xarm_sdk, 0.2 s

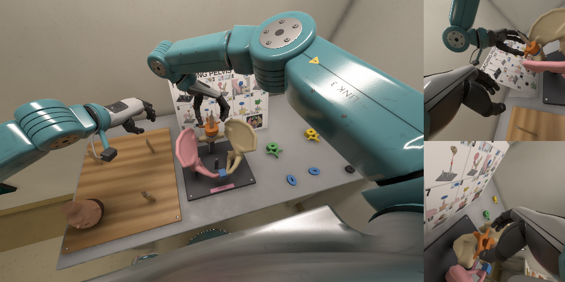R 492 -110 192, -41 -1 -91, 1 -100 1, 61, tips 15 9 125, 24 85 125, 6 85 126. L 499 100 220, 31 -11 -95, -66 69 -29, 32, tips 15 -23 125, 23 -70 126, 7 -70 125. Base. Head -15 55. Camera 143 -18 576, 55 -15 -82, -26 -97 0
right.set_servo_cartesian([491.8, -110.1, 191.6, 179.5, 24.2, 0.5])
right.set_gripper_position(538)
right.move_thumb(15.2, 8.9, 124.5)
right.move_index(23.8, 84.7, 125.2)
right.move_middle(6.3, 84.6, 125.7)
left.set_servo_cartesian([499.4, 100.2, 219.9, -162.9, 8.1, -133.7])
left.set_gripper_position(281)
left.move_thumb(14.8, -23.4, 124.6)
left.move_index(23.5, -70.4, 125.8)
left.move_middle(6.5, -70.0, 125.2)
base.move(0.0, 0.0, 0.0)
head.move(-14.9, 55.1)

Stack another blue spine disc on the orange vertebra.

right.set_servo_cartesian([520.7, -137.2, 213.1, 179.8, 23.3, 8.2])
right.set_gripper_position(542)
right.move_thumb(15.4, 8.1, 124.5)
right.move_index(23.9, 84.4, 125.2)
right.move_middle(6.2, 84.3, 125.7)
left.set_servo_cartesian([499.1, 99.8, 219.7, -162.9, 8.1, -133.7])
left.set_gripper_position(279)
left.move_thumb(14.9, -23.2, 124.6)
left.move_middle(6.5, -70.7, 125.5)
base.move(-0.2, 0.1, 0.0)
